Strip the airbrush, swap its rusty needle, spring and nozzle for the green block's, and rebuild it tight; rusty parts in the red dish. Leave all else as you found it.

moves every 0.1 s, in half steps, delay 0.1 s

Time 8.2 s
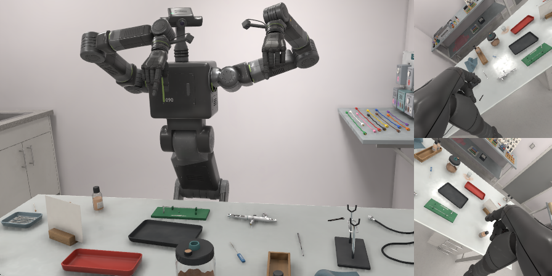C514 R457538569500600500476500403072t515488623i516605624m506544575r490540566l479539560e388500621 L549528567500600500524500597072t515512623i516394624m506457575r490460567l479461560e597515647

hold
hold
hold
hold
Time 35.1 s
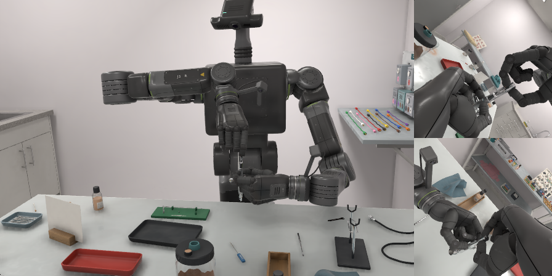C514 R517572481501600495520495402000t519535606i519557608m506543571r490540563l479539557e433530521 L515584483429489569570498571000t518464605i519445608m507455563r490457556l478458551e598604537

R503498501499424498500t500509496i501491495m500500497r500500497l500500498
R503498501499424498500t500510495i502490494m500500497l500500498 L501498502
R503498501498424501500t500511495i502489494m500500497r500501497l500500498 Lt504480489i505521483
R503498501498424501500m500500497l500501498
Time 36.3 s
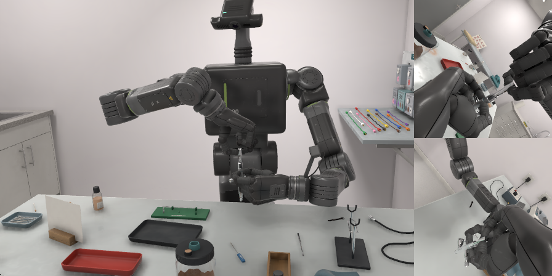C514 R518572481506600502597493525001t517535606i519556608m506545562r490542556l478542551e435543519 L515584483429489569570499571000t518465606i519445608m507455563r490457556l478458551e598604537

R502498504498424501500
R502498504498424501500e576478473
R501498506498424501500
R501498506498424501500e582476477
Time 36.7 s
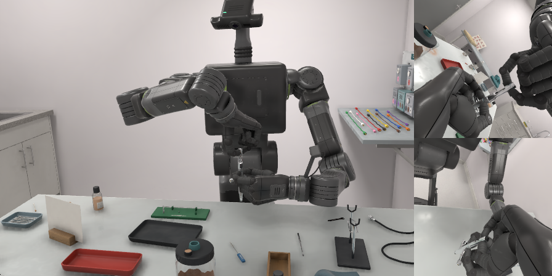C514 R518572481505600505570493571001t517535606i519556608m506545562r490542556l478542551e449541513 L515584483429489569570499571000t518465606i519445608m507455563r490457556l478458551e598604537

R500498504499426503500e575460486
R502498504499428503500e572440494
R500498504498436501500e563428498
R499500503498450501500e553430505
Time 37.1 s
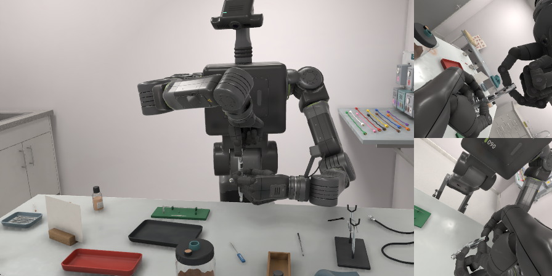C514 R518572482503600507524493597001t517535606i519556608m506545562r490542556l478542551e464533509 L515584483429489569570499571000t518465606i519445608m507455563r490457556l478458551e598603537

R496498502499472503500
R496496502498490501500t501509495i502490494r500501499e514480502
Rt501506497i501493496
R496500502498500501500t501504498i501495497
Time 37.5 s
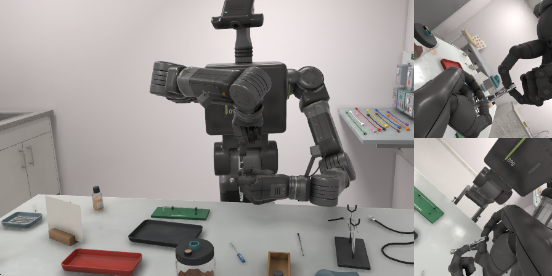C514 R518572482501600507500493600001t517535606i519556608m506545562r490542556l478542551e471524510 L515584483429489569570499571000t518465606i519445608m507455563r490457556l478458551e598603537

R499500503
Rt500503499i500497498
R502498504500502500500t500501500i500499500
R501498502500512500500t500499500i500501500
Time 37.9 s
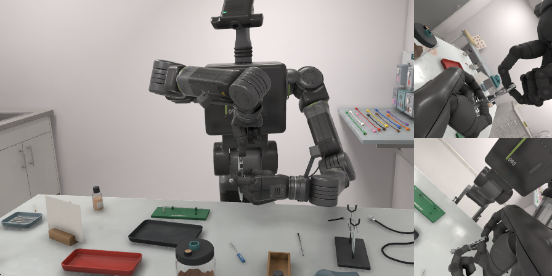C514 R518572482500600506500494600001t518534606i519556608m506545562r490543555l478542551e471523510 L515584483429489569570499571000t518465606i519445608m507455563r490457556l478458551e598603537

R499498503500524500500t500499500i500502500
R498500501500542500500t500498500i500502500
R498500501500566500500t500497500i500503500e440496507
R498498501500586500500t499496500i499504500
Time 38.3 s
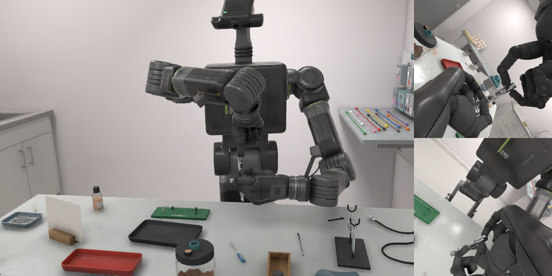C514 R518573482501600506517494598004t518533607i518558608m506545562r490543555l478542551e467524510 L515584483429489569570499571000t519465606i519445608m507455563r490457556l478458551e598603537

R498496501500602500500i499504500m500500501r500499501l500500501e392508522
R498498501500614500500t500500499m500499505r500498504l500498504e379518532
R496496500500618500500t501501500m500498507r500497505l500499503
R496496500499618498500m500498507r500499506l501498505
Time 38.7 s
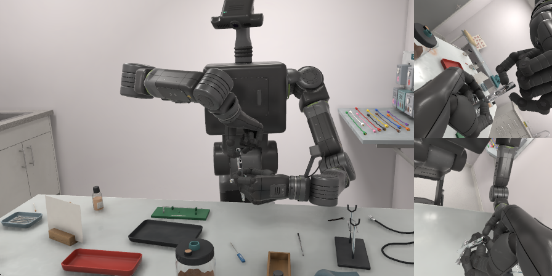C514 R518573481504600504576494564009t517529607i518562608m506545564r490542557l478541552e446525515 L515584483429489569570498571000t519465606i519445608m507455563r490457556l478458551e598603537

R498496501499614498500t500501500m500500505l501499504e417452559
R501496502499606498500r500500503
R501496502500592500500
R501496502498576501500e502412539
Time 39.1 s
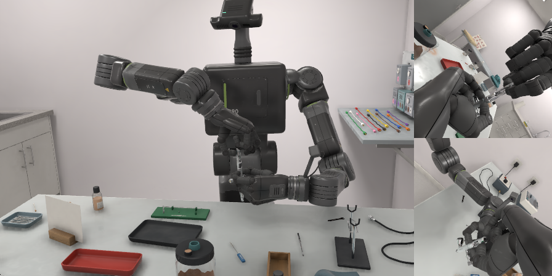C514 R517573481506600501599495489008t517530607i518563608m506543571r490540563l479539557e429516526 L515584483429489569570498571000t519465606i519445608m507455563r490457556l478458551e598604537

R501498502498570501500
R501496502500560500500t501501500e550390535
R502498504500552500500
R501498502500546500500
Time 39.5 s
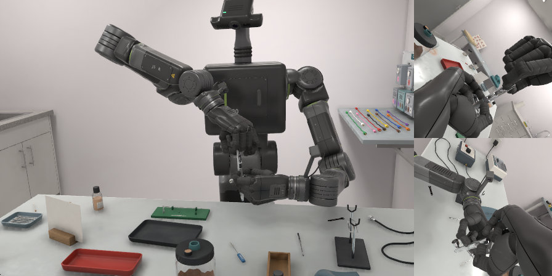C514 R517573481505600498582495443008t517530606i518563608m506544571r490540564l479539558e434497534 L515584483429489569570498571000t519465606i519445608m507455563r490457556l478458551e598603537

R501498502500544500500e604408537 Lt502480489
R499496503500544500500e593430533
R500498504501552502500e550470515
R499498503500564500500e509504491
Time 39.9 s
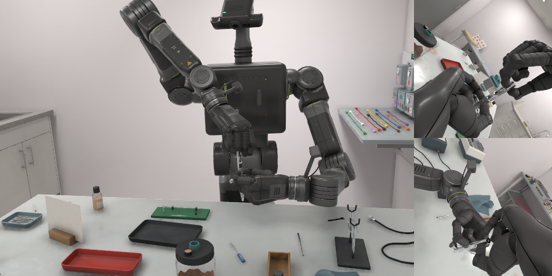C514 R517573481504600496560495420007t518531607i518563608m506544571r490540564l479539558e452478541 L515584483429489570570498571000t519465606i519445608m507455563r490457556l478458551e598603537

R498498501499570498500e505516478
R498496501499580498500i500500499m500500502r500500501l500500501e517520470
R502498504500598500500r500500502e532534453
R502498505501600502500m500500502l500500501e538548442
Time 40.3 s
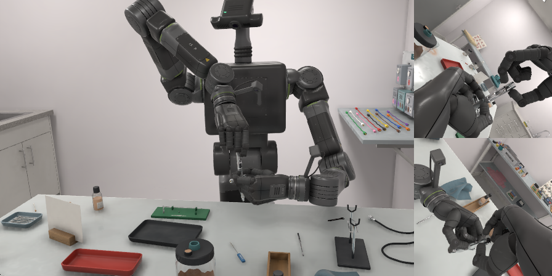C514 R516573481502600495515495401007t518531606i518563608m506544572r490540564l479539558e455480538 L515584483429489569570498571000t519465606i519445608m507455563r490457556l478458551e598603537

R501498506501584502500l500500501e536546447
R500498504501556502500m500500501e527536462
R498500505501528502500
hold
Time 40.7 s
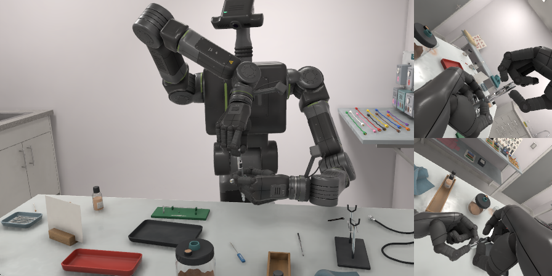C514 R517572481498600495458495410007t518531606i518563608m506543574r490540565l478539559e462488528 L515584483429489569570498571000t519465606i519445608m507455563r490457556l478458551e598603537

hold
hold
R501498502
Rt499502500i500497500
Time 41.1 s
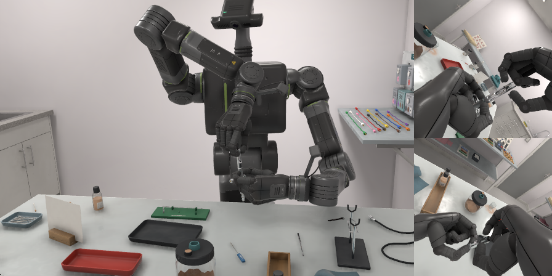C514 R516573481497600495454495411007t518531606i518563608m506543574r490540566l478539559e462489527 L515584483429489569570498571000t519465606i519445608m507455563r490457556l478458551e598603537

R498498501499498494500t500505500i501495500
R495496502499494487500t500504500
R493496503498492490500t500503500i501495500
R495496504498490496500t499498500i500495500
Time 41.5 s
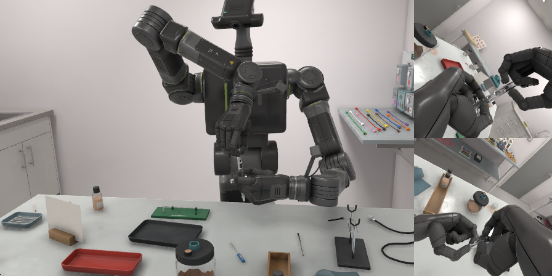C514 R516573481501600495456496410001t518535607i518559608m506543574r490540566l478539559e459489528 L515584483429489569570498571000t519465606i519445608m507455563r490457556l478458551e598603537

R499498503498480501500t500497500i500498500
R501498502498466501500t500501498i500498498
R500498500497448499500t501505497i501496497m500500497r500500498l501500498
R498498501497432499500t501508496i501494496r500500497e429518516
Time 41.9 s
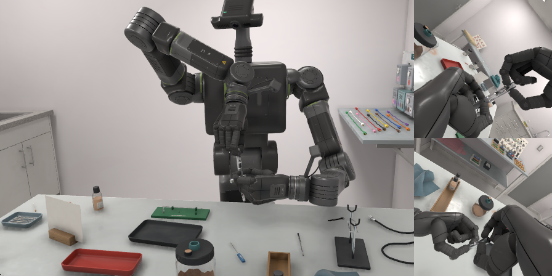C514 R516572481503600494469496405002t518533606i519556608m506543574r490540566l478539559e454490528 L515584483429489569570498571000t519465606i519445608m507455563r490457556l478458551e598603537

R498498501496426500500m500500497l501501497
R499498503496424500500t500508496i501493496m500500497r500500497
R501498502495424498500t501509496i502491496m500500497r500500497l500500498e434528519 Lt501481489i505521482
R501498502496426500500m500500497l500500498
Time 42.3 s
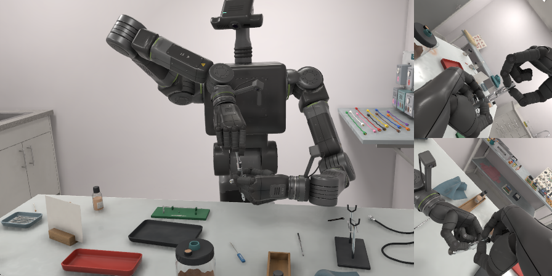C514 R516572481506600495519493402001t518534606i519556607m506544570r490540562l479540556e439494532 L515584483429489569570498571000t519465606i519445608m507455563r490457556l478458551e598603537

R503498501496430500500m500500497r500500497l500500498
R502498499497436499500
R502498499497440499500t500510495m500500497r500501497l500501498e461556491
R503498501496440500500e455586483
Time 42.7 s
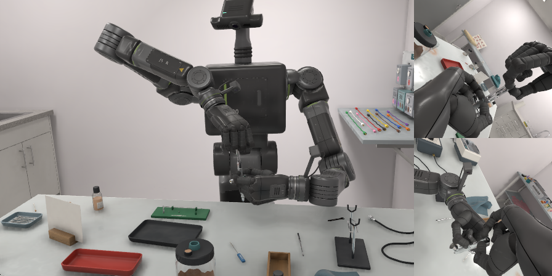C514 R517572481509600496564491424001t518534606i520556608m506544567r490540559l479540554e430499534 L515584483429489569570498571000t519465606i519445608m507455563r490457556l478458551e598604537

R501500502496438500500e461610476
R501500502496432500500m500501498r499501499l500501498
R501498502496426500500
R503498503496422500500
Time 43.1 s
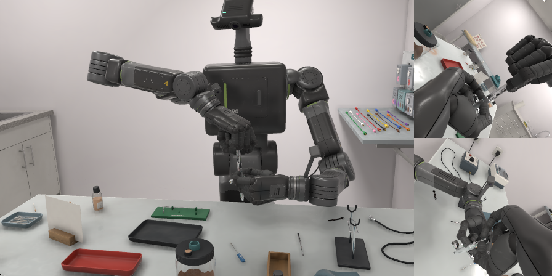C514 R517572481511599498590489458001t518534607i520556608m506544564r490541557l478541552e423518530 L515584483429489569570498571000t519465606i519445608m507455563r490457556l478458551e598603537

R506498504496422500500r500501499
R504498505496424500500
R504498505494424501500
R503498503494424501500e564514461
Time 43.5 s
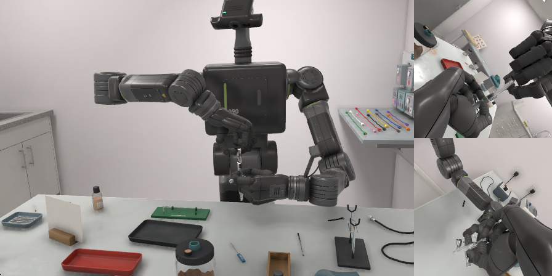C514 R517572481511599501599489512001t518534607i520556608m506545563r490542556l478542551e429531523 L515584483429489569570498571000t519465606i519445608m507455563r490457556l478458551e598603537

R503498503496424500500
R502498504496424500500
R502500505496424500500
R502498505495422502500e584490472 Le497500499
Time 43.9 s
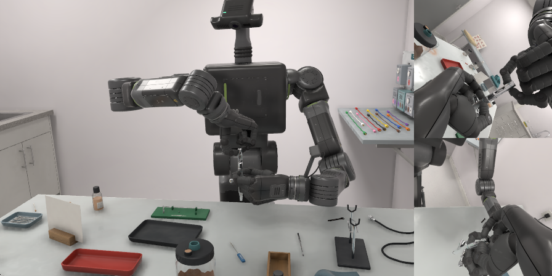C514 R517572481511599504578489561001t518534607i520556608m506545563r490542556l478542551e442534515 L515584483429489569570498571000t518465606i519445608m507455563r490457556l478458551e598603537

R502498504495424502500e582480479
R502498504495424502500
R500498504495426502500
R500498504495436502500e563474494
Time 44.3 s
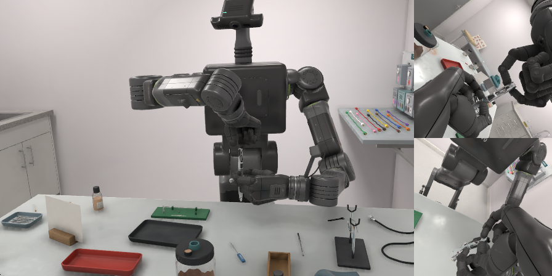C514 R518572482509599506535491593001t518534607i520556608m506545563r490542556l478542551e458532511 L515584483429489569570498571000t518465606i519445608m507455563r490457556l478458551e598604537

R499498503495452502500e545456502
R499498503496474502500t501508496i500493495r500501500
R499498503498490501500t502505497i500495497
Rt502504498i500496498
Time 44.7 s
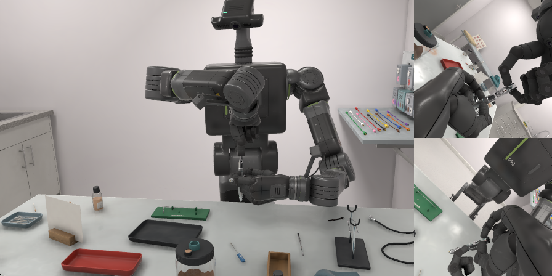C514 R518572482506600506500494600001t517534607i519556608m506545563r490542556l478542551e467527510 L515584483429489569570499571000t518465606i519445608m507455563r490457556l478458551e598604537

Rt501504498
Rl500500501
R499498503498502501500t500502499i500498499
R500498504t500501500i500499500l500500499
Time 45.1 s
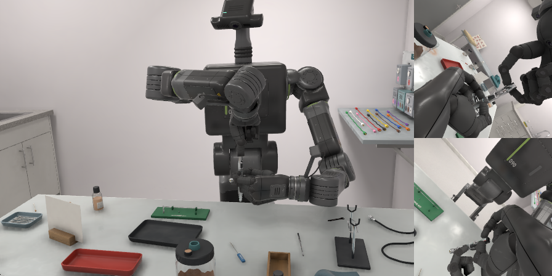C514 R517572482506600506500494600001t519534607i519556608m506545563r490543556l478542551e468527510 L515584483429489569570498571000t518465606i519445608m507455563r490457556l478458551e598604537

R500498504497510499500t500499500i500501500l500500499
R499498503498524501500t500498500i500502500e481496502
R499498503502544499500t500497500i500503500
R499498503504566498500t500497500i500503500e442498508
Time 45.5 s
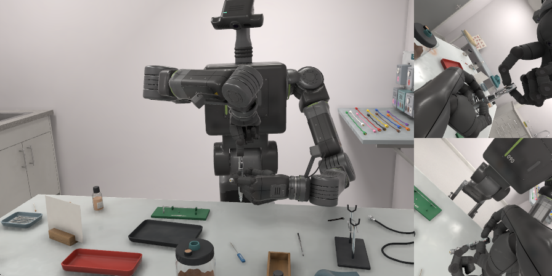C514 R518572482506600504508495600002t519533607i519557608m506545563r490543556l478542550e465526510 L515584483429489569570499571000t518465606i519445608m507455563r490457556l478458551e598604537

R498500501504586498500t500496500i500505500m500500501r500499501l501500501
R497498499505602498500t499499500i499504500m500499505r500498503l501497503e396494531
R497496499505614496500m500500506r500499503l500499504
R497496499505618498500m500500506r500498506l501498504e388482552
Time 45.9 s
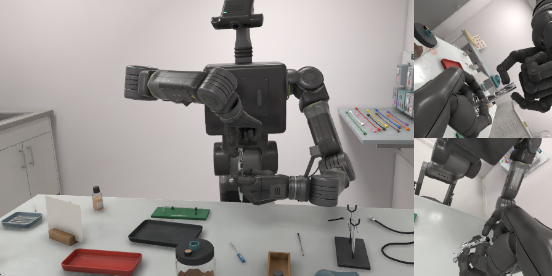C514 R518573482508600503560493579009t519529607i518562608m506544565r490542557l478541552e449526514 L515584483429489569570498571000t518465606i519445608m507455563r490457556l478458551e598604537

R498496501505616498500t499501500m500500506r500499505l501499505
R498498501505614496500m500499505r500500504l501499504e420452562
R499498503505606496500m500500502r500500502l500500503
R499496503505594496500m500500502r500500502e483412549
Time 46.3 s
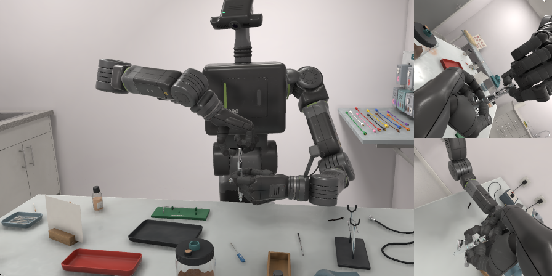C514 R517572481510599499599490508008t518531607i518563608m507544573r490541563l479539557e429519525 L515584483429489569570498571000t518465606i519445608m507455563r490457556l478458551e598604537

R503496503503584497500l500500502
R503498501504570498500r500500502
R501498502502550499500
R501496502502534499500
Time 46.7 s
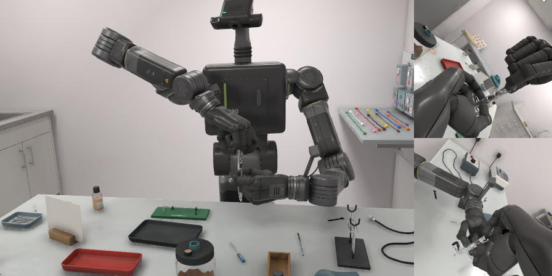C514 R517572481511599496586489450007t517531607i518563608m507543574r490541565l479539560e431498534 L515584483429489569570498571000t518465606i519445608m507455563r490457556l478458551e598603537

R501496502502524499500
R499498503500524500500e564440520
R499498503500524500500e559450520
R500498504502522499500e539470513
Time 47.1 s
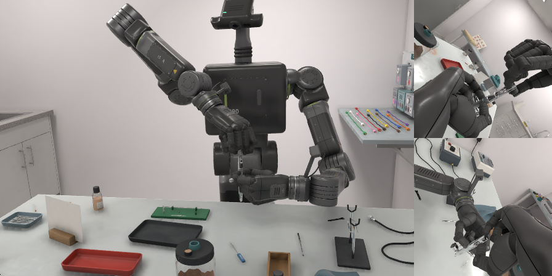C514 R517572481510599494573489433007t517531607i518563608m507543574r490541566l479539560e443484539 L515584483429489569570498571000t518465606i519445608m507455563r490457556l478458551e598603537

R500498504503524501500e520486506
R501498502502524499500e510494502
R500498500500524500500
R499500503502536499500
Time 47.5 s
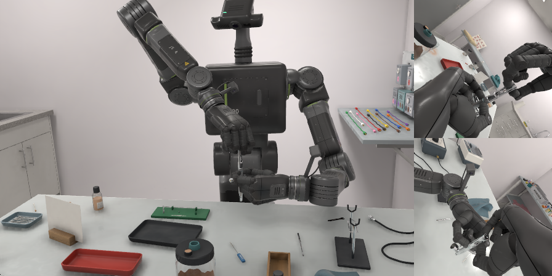C514 R517572481509599494562490422007t517531607i518563608m507543574r490541566l479539560e448479541 L515584483429489569570498571000t518465606i519445608m507455563r490457556l478458551e598603537

R499498503504564498500
R499496503504590498500
R502496504505606498500e548514461
R502498505505610498500e562520453
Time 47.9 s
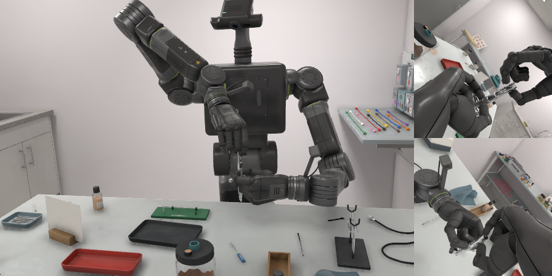C514 R516572481507599493524491403007t517531607i518563608m507543574r490541566l479539560e448482538 L515584483429489569570498571000t518465606i519445608m507455563r490457556l478458551e598604537

R502500504506594499500e557526455
R500500504504570500500e543528463
R498500505503538501500
R498498505
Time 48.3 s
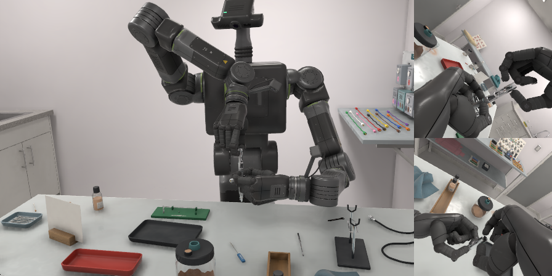C514 R516572481504600493460495409007t517531607i518563608m507543574r490541566l479539560e458487529 L515584483429489569570498571000t518465606i519445608m507455563r490457556l478458551e598604537

R498498505500502500500
hold
hold
R502500499502498505500t500501500i500498500e500510491
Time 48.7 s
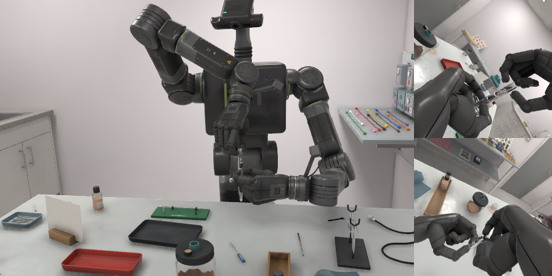C514 R516572482503600492454495411007t517531607i518563608m507543574r490541566l479539560e460488529 L515584483429489569570498571000t518465606i519445608m507455563r490457556l478458551e598604537

R504500500504496509500t500505500i501494500e502516486
R504498500503494507500
R501498502501490502500i501494500e486514493
R499498503498478501500t500498500
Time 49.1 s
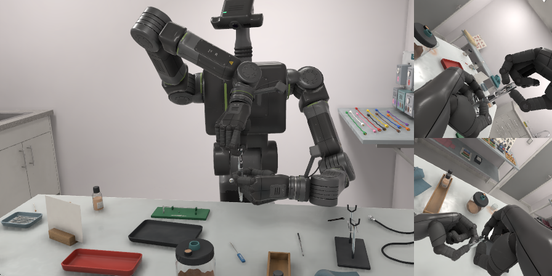C514 R516572481499600495457495410002t517534607i518558609m507543574r490541566l479539560e460490527 L515584483429489569570498571000t518465606i519445608m507455563r490457556l478458551e598603537

R499498503498466501500t500501498i500496497m500500499r500500499l500500499
R500498500498448501500t501505496i501494495m500500497r500500497l501500497
R500498500500434500500t501509495i501493495
R500498500499426498500m500500497r500500497l501501497e420522518
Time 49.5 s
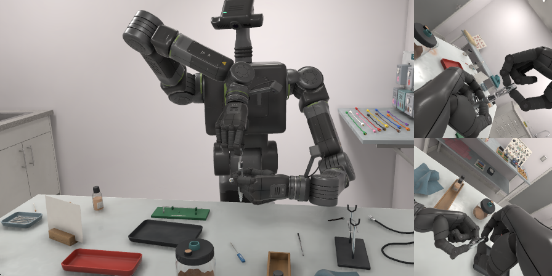C514 R517572481499600494479494402001t517534606i519556607m507543573r490541565l479539559e452492527 L515584483429489569570499571000t518465606i519445608m507455563r490457556l478458551e598604537

R500496500499424498500t501509496i502491496m500500497r500500497l501500497
R501496502498424501500m500500497
R501496502498426501500m500500497r500500497l500500498e442526517
R502498504500428500500m500500497r500500497l500500498
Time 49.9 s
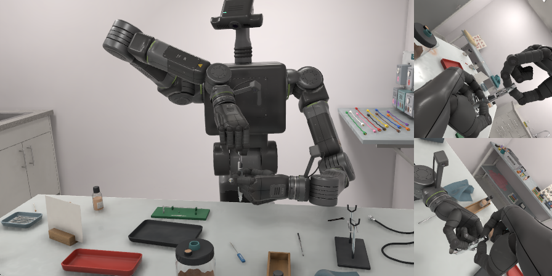C514 R517572481503600494533494406000t517534606i520556608m507544569r490540561l479539555e437497531 L515584483429489569570498571000t518465606i519445608m507455563r490457556l478458551e598604537

R503498501500432500500
R503498501498434501500m500500497r500501497l500501498
R503498501497436499500e466570487
R503498503497434499500e466598478
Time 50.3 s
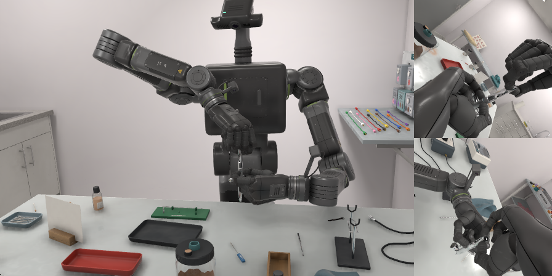C514 R517572481505600496573494432000t517534606i520556608m507544566r491540558l479539553e429504532 L515584483429489569570498571000t518465606i519445608m507455563r490457556l478458551e598604537

R501500502498430501500m500501498r499501499l500501499
R501498502498424501500
R504498505498422501500
R504498505500422500500r500501499l500501499
